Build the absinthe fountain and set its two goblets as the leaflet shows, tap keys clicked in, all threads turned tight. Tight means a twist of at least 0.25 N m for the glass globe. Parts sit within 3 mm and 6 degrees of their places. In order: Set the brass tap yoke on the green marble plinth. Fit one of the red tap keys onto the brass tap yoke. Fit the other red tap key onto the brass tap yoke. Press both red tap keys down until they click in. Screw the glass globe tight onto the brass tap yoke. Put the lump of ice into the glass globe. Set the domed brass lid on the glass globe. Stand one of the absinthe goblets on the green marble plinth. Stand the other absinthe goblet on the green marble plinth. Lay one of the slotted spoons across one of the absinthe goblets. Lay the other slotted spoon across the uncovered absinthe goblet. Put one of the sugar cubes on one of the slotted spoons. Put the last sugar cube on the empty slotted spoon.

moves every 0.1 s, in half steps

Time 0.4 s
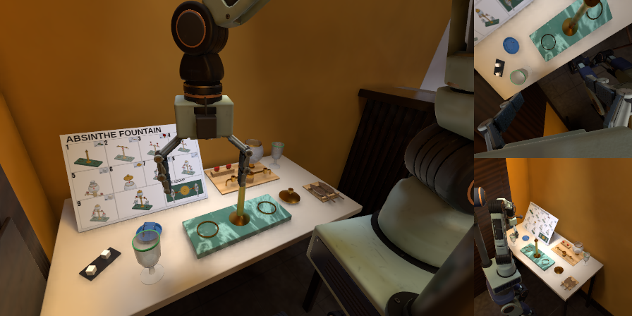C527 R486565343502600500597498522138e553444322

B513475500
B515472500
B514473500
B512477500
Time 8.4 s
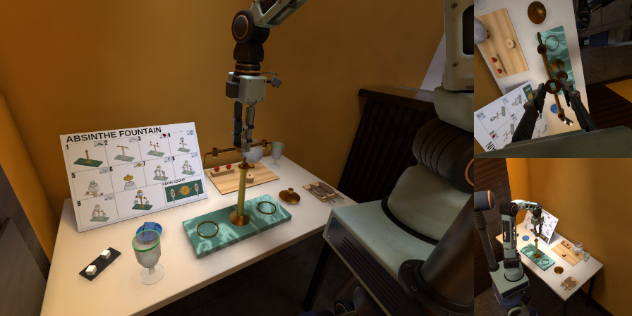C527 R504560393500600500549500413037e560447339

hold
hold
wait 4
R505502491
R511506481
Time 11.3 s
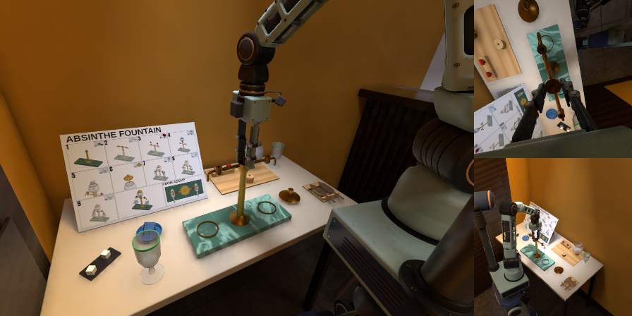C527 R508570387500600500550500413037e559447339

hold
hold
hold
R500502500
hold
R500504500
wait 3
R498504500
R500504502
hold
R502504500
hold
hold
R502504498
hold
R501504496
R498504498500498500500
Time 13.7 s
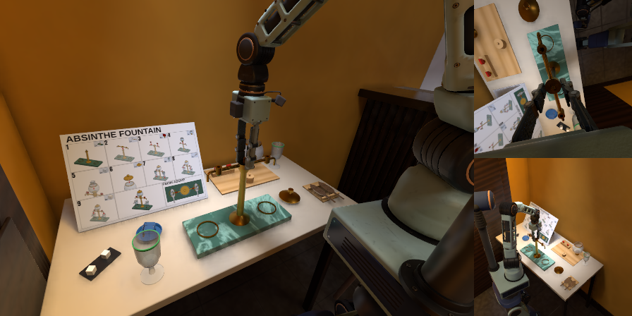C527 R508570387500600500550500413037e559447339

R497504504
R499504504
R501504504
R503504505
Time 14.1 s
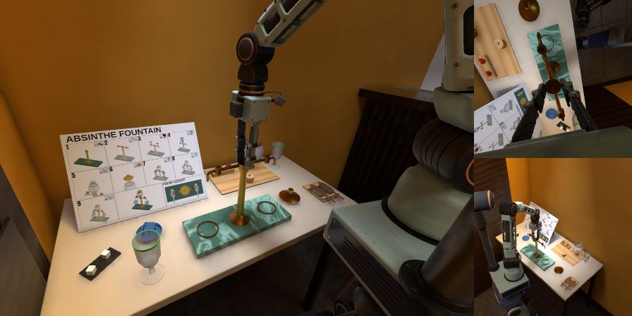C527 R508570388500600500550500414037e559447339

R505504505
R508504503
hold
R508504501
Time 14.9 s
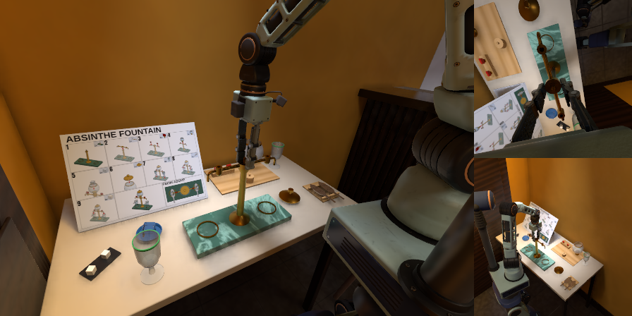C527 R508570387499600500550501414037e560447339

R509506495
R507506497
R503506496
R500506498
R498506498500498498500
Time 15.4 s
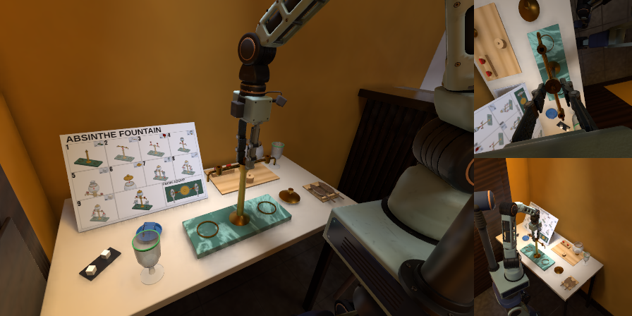C527 R508570387499600500550501414037e560447339

R498506500
R498504500500498500500
hold
hold
R496504497
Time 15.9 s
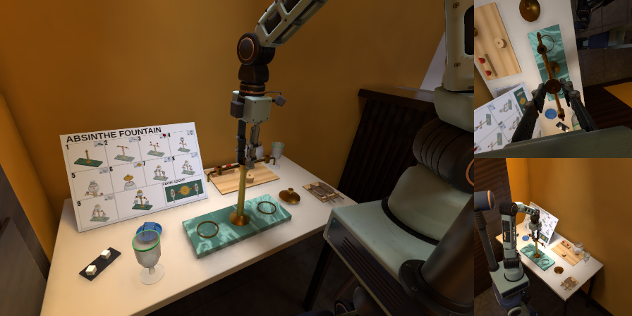C527 R508570387500600500551500414037e560447339

R494504497
hold
R492504499
hold
R490504499
R488504500
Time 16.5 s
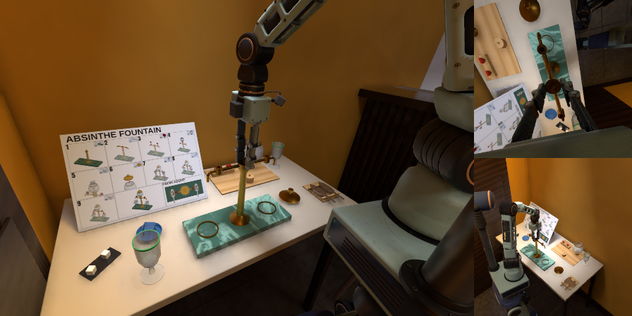C527 R508570387500600501551500414037e559447339

R486502500
R498500500500500500500
hold
hold
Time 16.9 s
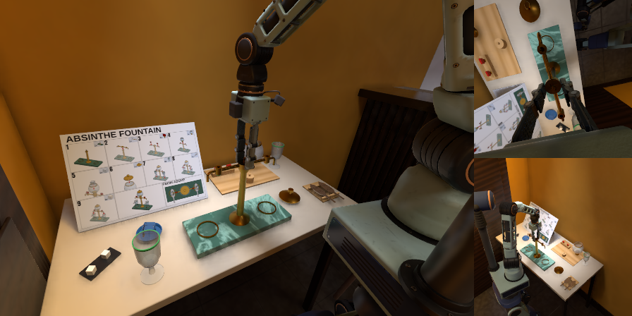C527 R507570387501600501551500414037e559447339

hold
hold
R498502500500500500513
hold
hold
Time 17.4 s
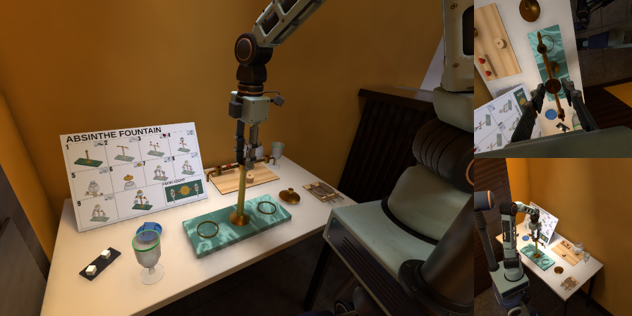C527 R507570387501600501551500414042e559447339

hold
hold
hold
R502490500
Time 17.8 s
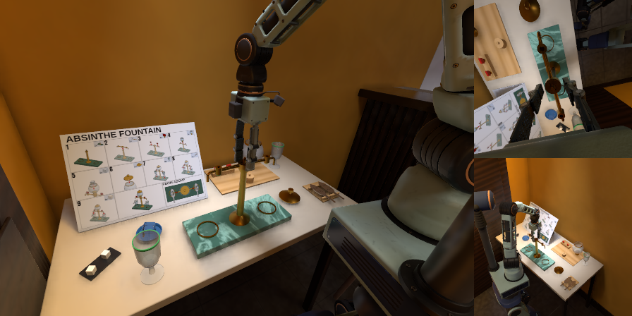C527 R507570387501600501551500414050e559447339

R504480503
R510468512500498500500
R519460525500496500497
R524462546500494500500
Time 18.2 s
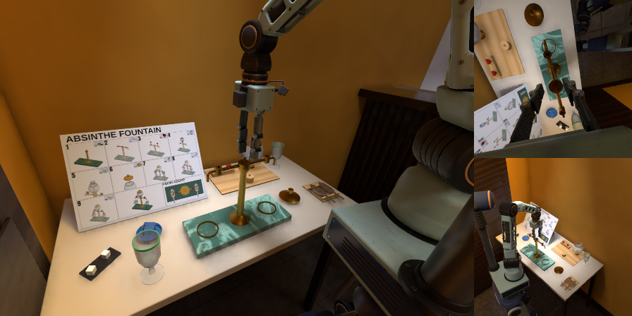C527 R510563391500600501553500415047e563446339

R521472566500494500500
R506498582
R493520590500498500497
R478542592500500500500
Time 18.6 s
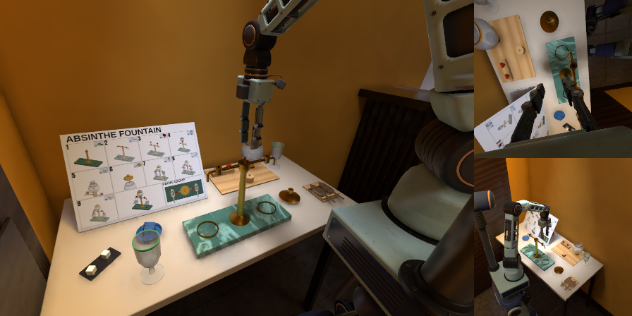C527 R511564409501600500555500416044e558449346

R471554589
R469562586502502500500
R470564582502504502497
R472566581502504502500
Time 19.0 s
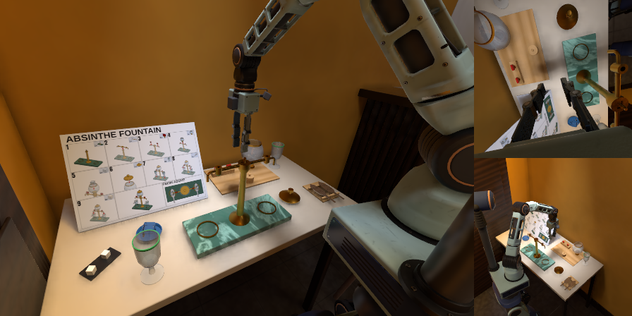C527 R505577427501600499553499415041e544461360

R474568581502504502500
R474570583
R474570583504504503500
R477568586
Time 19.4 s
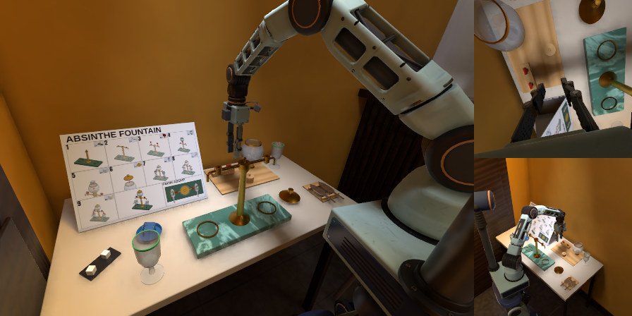C527 R499592445500600500551499414041e536477375

R481566586502504500500
R486564583
R487562577502504502500
R490556565
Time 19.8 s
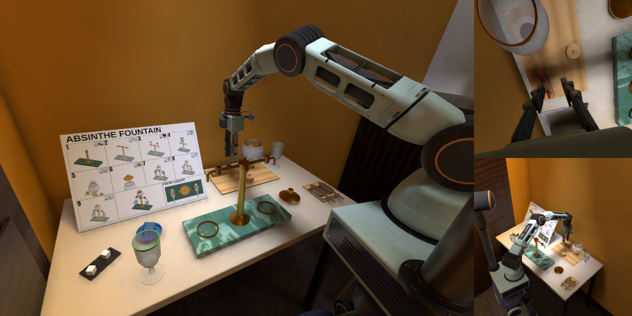C527 R497606462501600499549499413041e534498389

R493546549
R494530527
R496518512
hold
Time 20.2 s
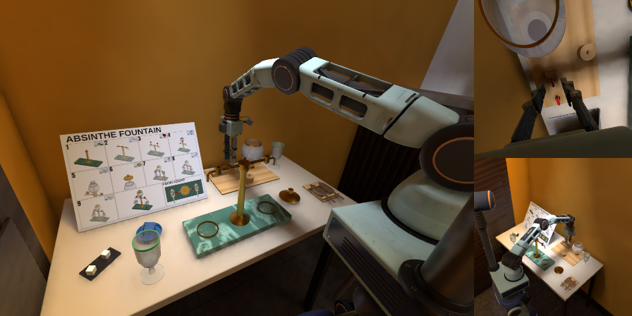C527 R496612467500600500549500413041e535509395

hold
hold
hold
hold
R500504500500500500496
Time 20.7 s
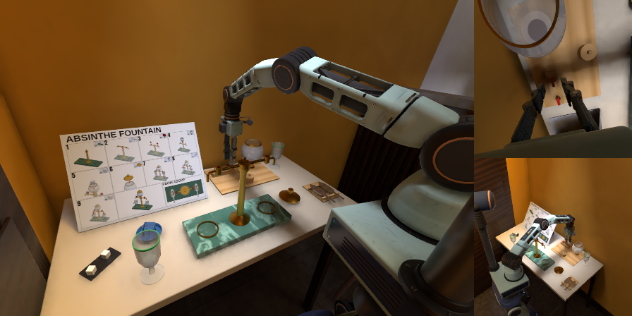C527 R496612467500600500549500413041e535509395

R498510502500500500489
R498518502
R498524500500500500496
R498526500
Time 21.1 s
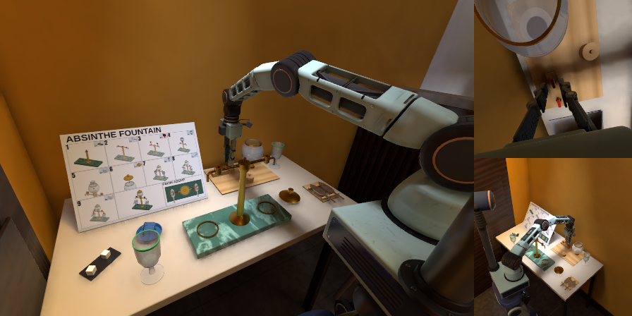C527 R496615468500600500549500413026e534512396

R498524500
R500518500
R500510500
R500506500
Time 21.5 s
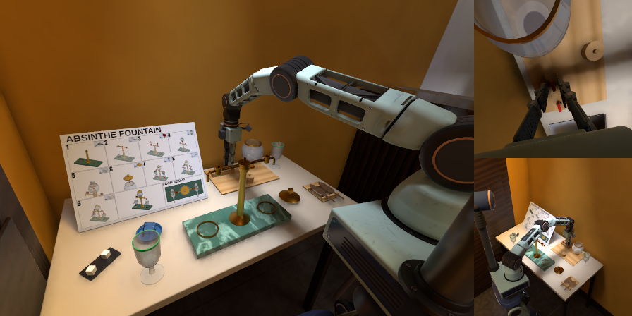C527 R496619468500600500549500413026e534514396

R500502500500502500497
R500500500
R500498500500500500477
hold
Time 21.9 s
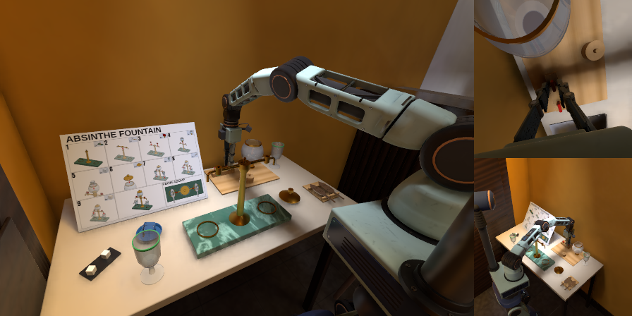C527 R496619468500600500548500412021e534515396

R500500500
hold
hold
hold
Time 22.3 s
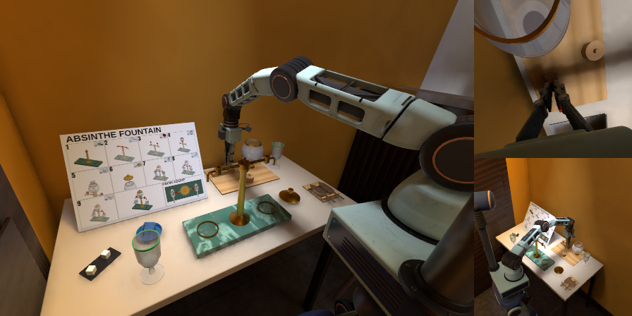C527 R496619468500600500548500412007e534515396

R500494500
R500484500
R501468496
R503454490
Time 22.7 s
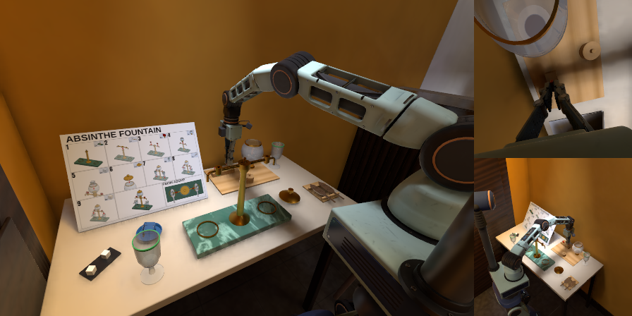C527 R496614467500600500548500412007e534512396

R509442477
R518434462
R524430445
R530428434e505400440
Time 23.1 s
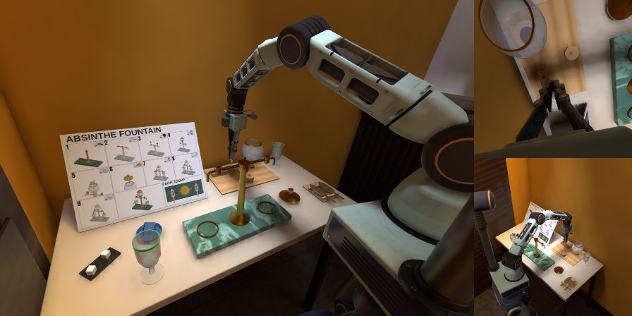C527 R500600458499600501548501412007e535494388

R531428426e510402433
R531430424498498500500e518410434
R533430424
R533428424
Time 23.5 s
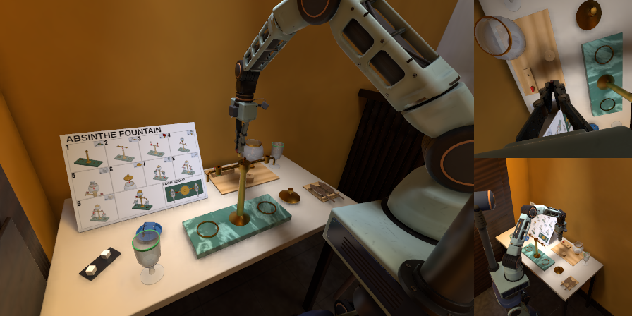C527 R507585442498600501549501413007e539473373

R533430424
R533430424
R534430422
R534430422498498498500
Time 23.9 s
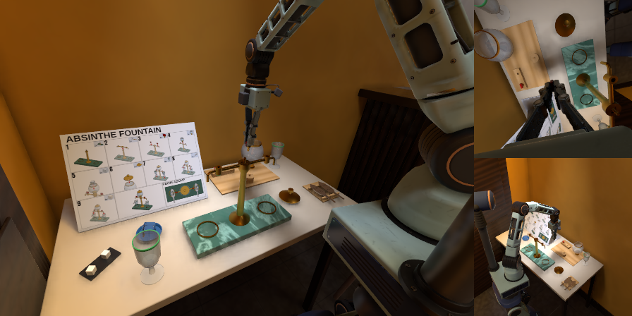C527 R514570425499600501549501413007e549457358

R534432422
R536436422
R536450418
R536466420
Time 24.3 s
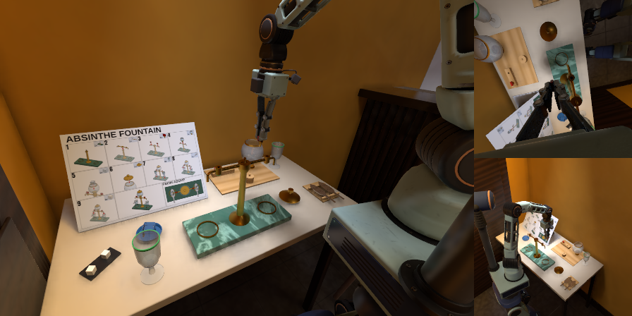C527 R520558410499600501550501414007e565446345

R528484433
R521498451
R512508471
R504508486
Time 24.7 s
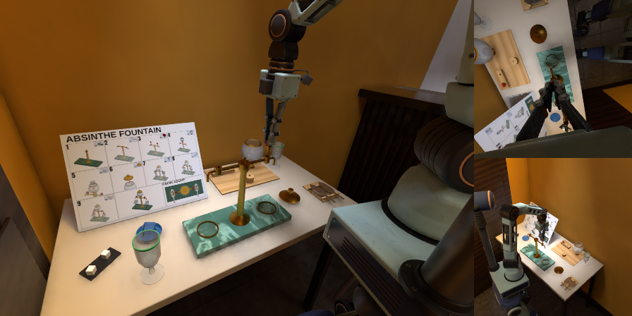C527 R526557398499600500550501413007e575442339

R501504496
hold
hold
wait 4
R500506500
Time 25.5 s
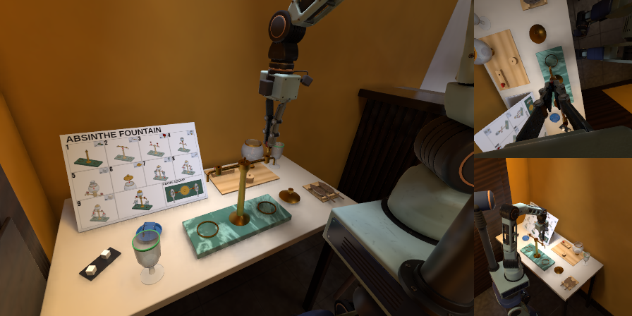C527 R525558398500600500550501413007e575442339

R498512500
R498516500
R500516502
R500514502
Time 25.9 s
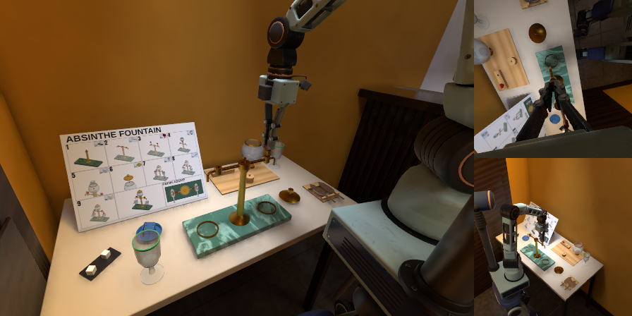C527 R525561398500600500550500414007e573443340

R500510500
R500506500500498500500
R500504500
hold
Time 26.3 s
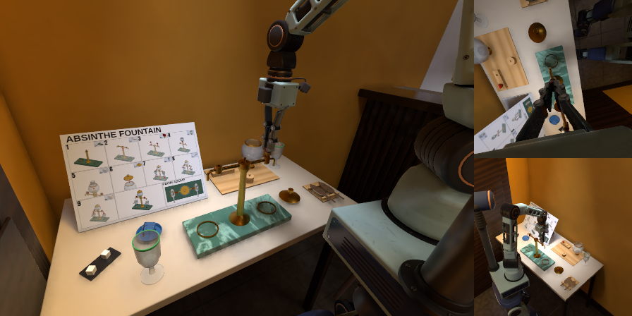C527 R525562398500600500551500414007e572443341

hold
hold
R500500500500500500515
hold
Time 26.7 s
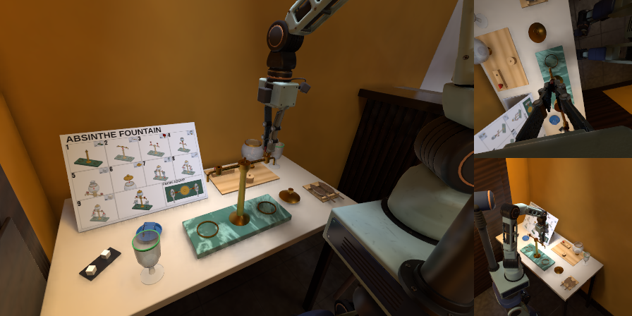C527 R525562398500600500551500414015e572443341

hold
hold
hold
hold
hold
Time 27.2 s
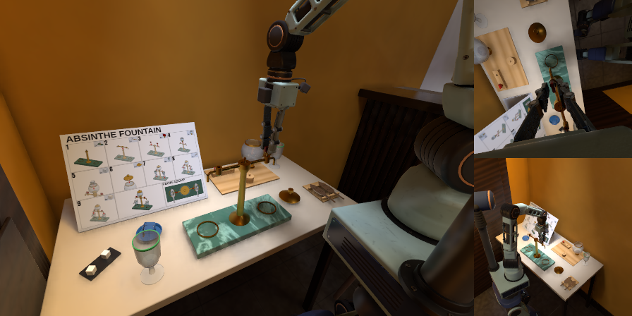C527 R525562398500600500551500414022e572443341

R500492500
R500482502500498500500
R495468509500488500500
R487462518500474500504
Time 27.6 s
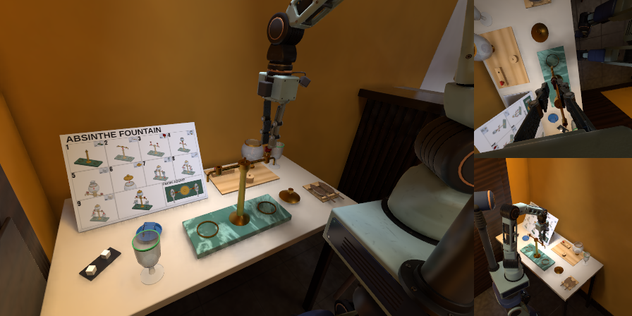C527 R524557399500600500556500417022e573443340

R475462533500454500500
R467470544500436498505
R462492555500422498500
R459518559500416500503
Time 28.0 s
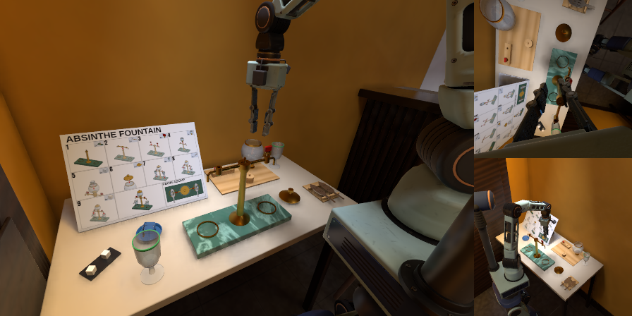C527 R517553409501600500589499454031e567445344

R459540561500414500500
R457554560502412502500
R459562561502412502503
R460566563502412500506
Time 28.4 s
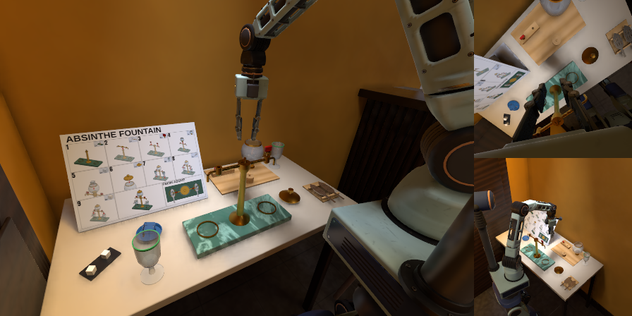C527 R508565422501600499599499517037e555453357

R458566563502414500500
R459566561502412502500e462554563
R459566561502412502500
R459570561502412502500
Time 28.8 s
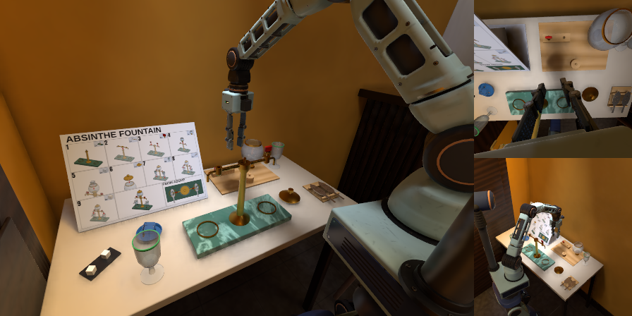C527 R499580435501600499568500574038e547466372

R461570561502414500500
R461568561502414500500
R459568561502412502500
R459568561502414502500
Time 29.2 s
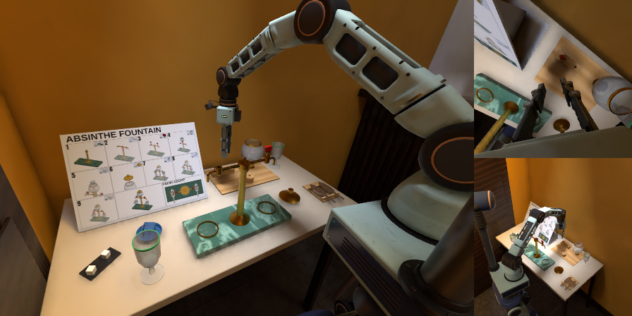C527 R491595448500600499510501599038e542483387

R461568559502416502500
R462566555502422500500
R469558546502436500500
R477548531502454502500
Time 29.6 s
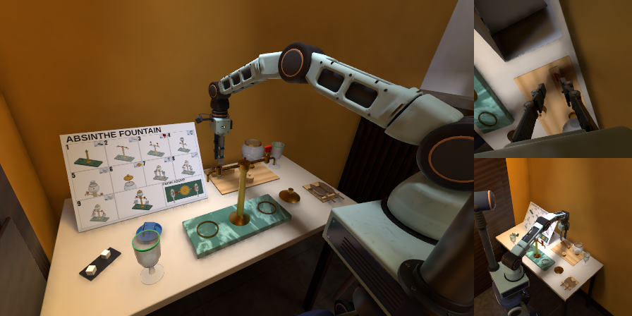C527 R484608459501600499459501591038e539505397

R487532518504474503500
R495518509502488500500
R496506501502496500500
hold
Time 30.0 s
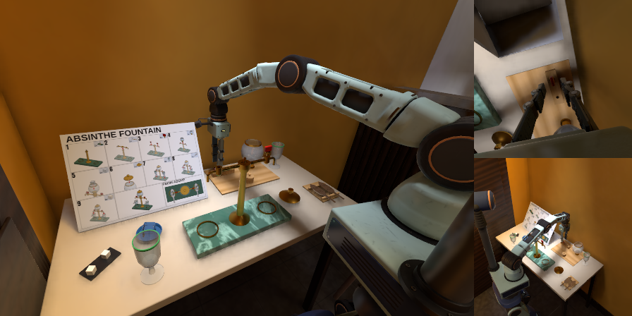C527 R483612460500600500451500587038e538512399

hold
hold
hold
R500504500
R500510500500502500492
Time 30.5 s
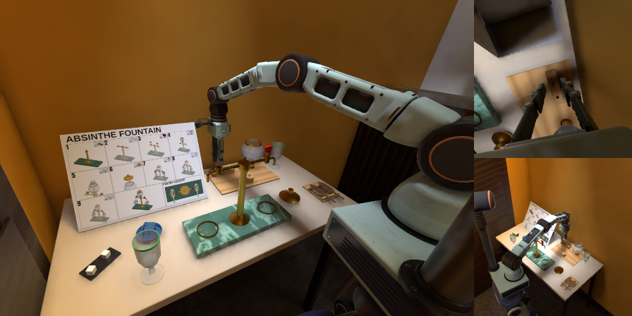C527 R483612460500600500452500587038e538512399

R500518500
R500522498500502500490
R500524498
R500524500
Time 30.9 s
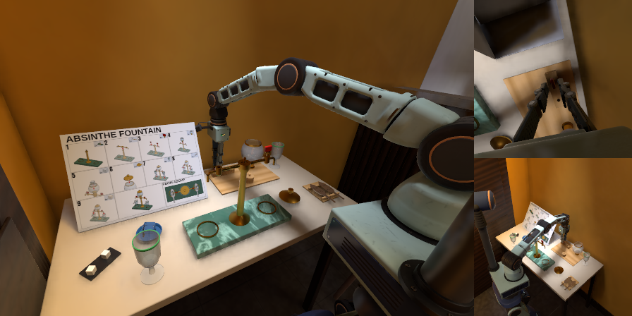C527 R483616460500600500453500588026e538514399

R500518500
R500512500
hold
R500502500500500500497
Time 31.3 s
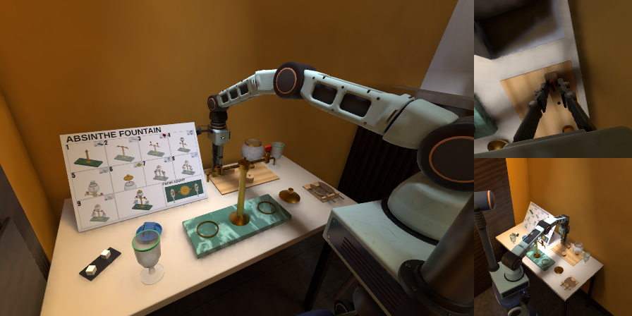C527 R483619460500600500453500588026e538516399

R500500500500500500474
hold
hold
hold
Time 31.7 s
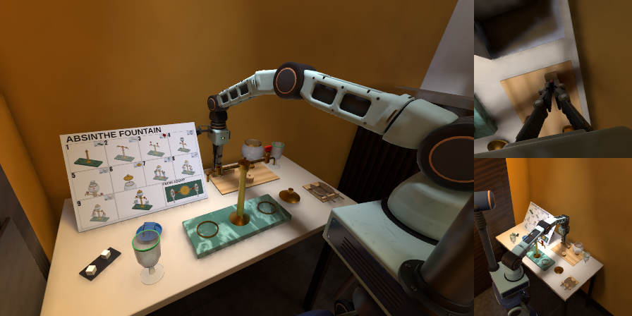C527 R483619460500600500453500588007e538516399

hold
hold
R500492500
R500482500
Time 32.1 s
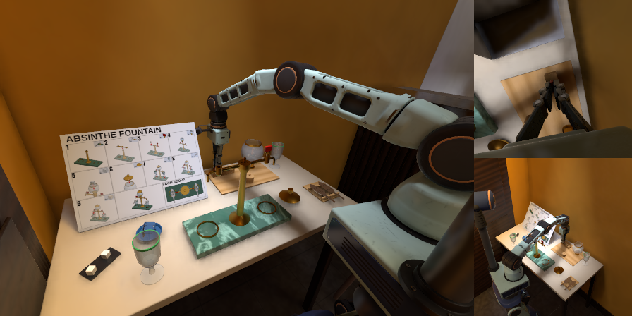C527 R483618460500600500453500588007e538516399

R501466496
R502454488
R504440472
R509432453498500500500
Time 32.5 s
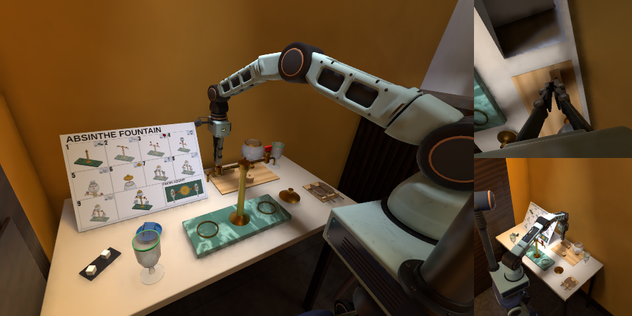C527 R483607456500600501453499588007e539505397

R512430433
R512432419
R511432411498498500500
R512430407
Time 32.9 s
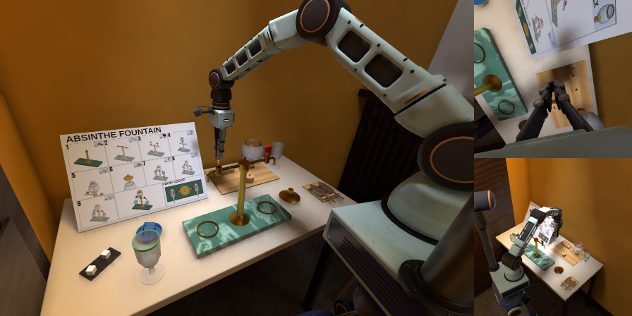C527 R485594441499600501452499588007e543482388

R511432409e519416436
R509432408e520426434
R508432406
R507434408498498498500
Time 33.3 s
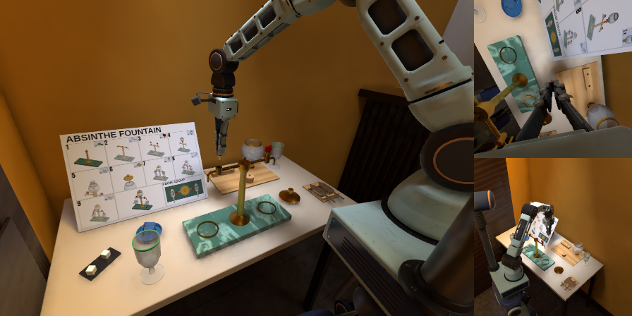C527 R488578419499600501452499588007e549465373

R507434408
R505432408
R506432406
R506436406
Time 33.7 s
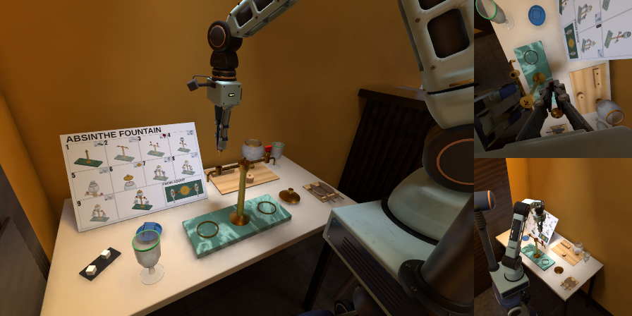C527 R489563399499600501451499587007e556454360

R504448406498498498500
R501462407
R499482421
R500498441
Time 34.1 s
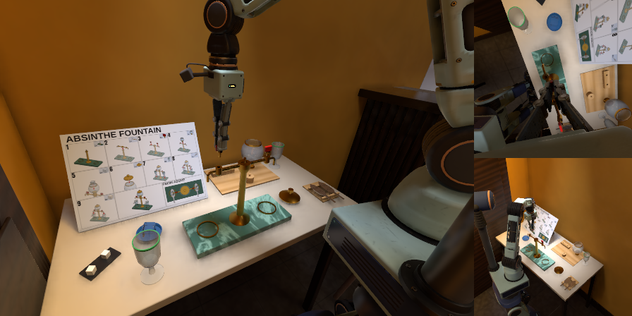C527 R490556381500600501450500587007e563448350

R499506465498498500500
R498508484
R499506496
hold
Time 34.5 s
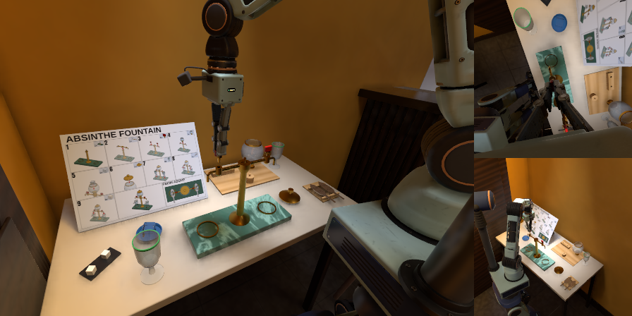C527 R490558377500600500450500586007e563447348

hold
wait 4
R500506498
R498512498
R498516498
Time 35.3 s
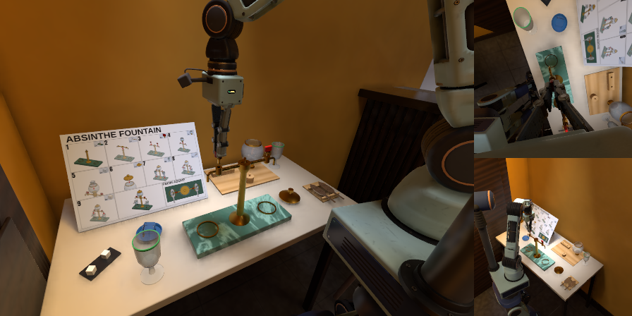C527 R490558377500600500450500586007e562448349

R498516498
R500514498502500502500
R500510498
R500506500500500500500
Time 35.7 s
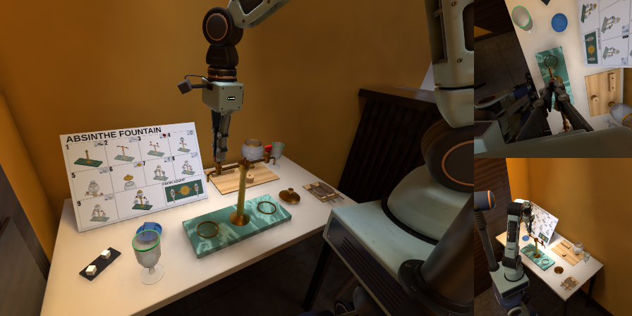C527 R490562377499600501450499586007e562448349

hold
R498504500
hold
hold
